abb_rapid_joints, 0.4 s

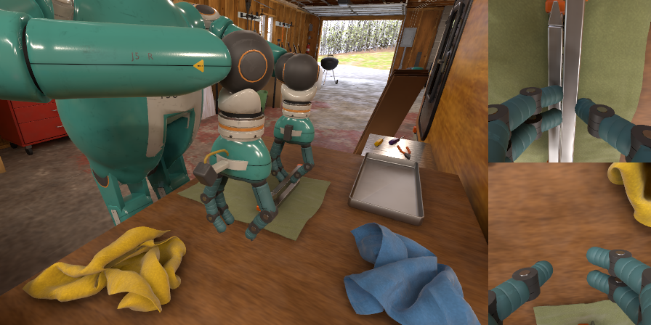R joints 67 57 -58 96 79 -90 -130, 479 -232 882, -1 0 -100, -100 -1 1, 30, tips 0 -24 145, 12 23 147, -12 23 146. L joints 72 26 -60 86 -112 95 70, 459 21 856, 0 0 -100, 100 2 0, 9, tips 0 13 145, 12 -13 146, -12 -13 146. Torso joints 484. Base. Camera 655 -511 1138, -47 78 -41, 85 53 3
T_ROB_R: MoveAbsJ [67.0,56.6,-58.0,95.6,78.7,-90.1,-130.2], vmax, fine, tool0;
T_ROB_R: g_MoveTo 29.6;
T_ROB_R: Set_thumb [0.0,-23.7,145.4];
T_ROB_R: Set_index [11.5,23.0,147.0];
T_ROB_R: Set_middle [-11.5,22.9,146.3];
T_ROB_L: MoveAbsJ [72.0,26.1,-60.2,85.8,-112.4,95.2,69.7], vmax, fine, tool0;
T_ROB_L: g_MoveTo 8.8;
T_ROB_L: Set_thumb [0.0,12.9,144.7];
T_ROB_L: Set_index [11.5,-13.0,146.1];
T_ROB_L: Set_middle [-11.5,-13.0,145.9];
Set_torso [483.8];
Set_base [0.0,0.0,0.0];

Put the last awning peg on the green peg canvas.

T_ROB_R: g_MoveTo 29.8;
T_ROB_R: Set_thumb [0.0,-23.2,145.2];
T_ROB_R: Set_index [11.5,22.3,146.4];
T_ROB_R: Set_middle [-11.5,22.3,146.4];
T_ROB_L: MoveAbsJ [71.5,26.1,-60.5,85.7,-112.9,94.6,69.6], vmax, fine, tool0;
T_ROB_L: g_MoveTo 0.0;
T_ROB_L: Set_thumb [0.0,-0.7,138.7];
T_ROB_L: Set_index [11.5,-2.7,141.8];
T_ROB_L: Set_middle [-11.5,-2.9,142.1];
Set_base [0.1,0.0,0.0];
